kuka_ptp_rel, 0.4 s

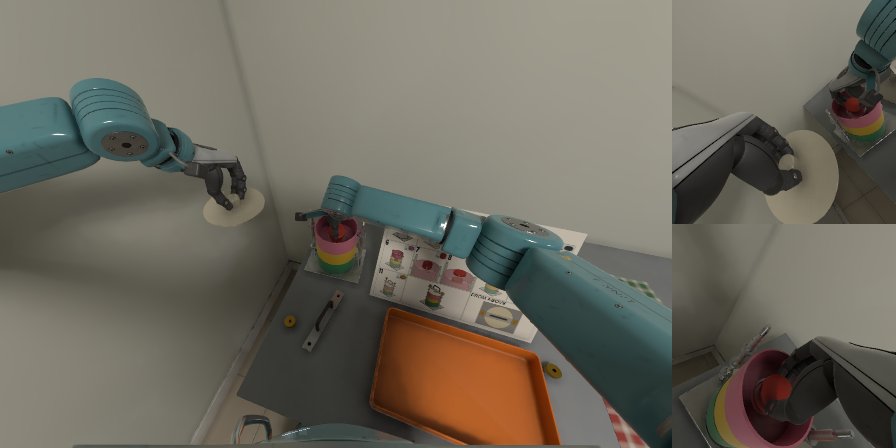R joints 73 8 -80 78 32 -78 71, 571 2 160, 0 0 -100, 100 -2 0, 35, tips 13 21 124, 21 70 125, 4 72 124. L joints 103 58 -89 117 70 -69 48, 499 217 327, 0 0 -100, -97 26 0, 20, tips 16 -28 124, 22 -63 125, 4 -62 125. Torso joints 352. Base. Head 0 46. Camera 133 0 629, 69 0 -72, 0 -100 0

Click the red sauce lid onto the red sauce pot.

R: PTP_REL {A1 -0.40, A2 -0.21, A3 -0.17, A4 -0.50, A5 -0.35, A6 0.45, A7 0.07}
R: GRIP(20.5)
R: SET_middle({middle_x -0.2, middle_y -0.9, middle_z 0.1})
L: PTP_REL {A1 -0.02, A2 -0.06, A3 -0.01, A4 -0.16, A5 0.04, A6 0.04, A7 -0.10}
L: GRIP(5.2)
